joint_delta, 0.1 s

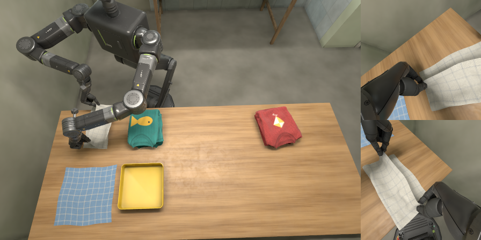R joints 87 27 -100 124 56 -83 146, 370 -8 57, -11 47 -88, 75 -54 -38, 0, tips 12 39 125, 17 51 125, 6 45 63, -10 43 56, -22 42 51. L joints 85 20 -86 63 84 -72 -10, 579 96 62, -21 31 -93, -56 74 37, 0, tips 20 -43 125, 17 -52 126, 6 -45 63, -10 -43 56, -22 -42 51. Torso joints 270. Base. Camera 638 715 1074, -37 -20 -91, -47 88 -1

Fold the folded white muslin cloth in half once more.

R486528501483512535464501t506522491i504479490m500500500r499500500l500500500 L494447495417505483471500t498479491i504522490m500500500r500500500l501501501 B500500500
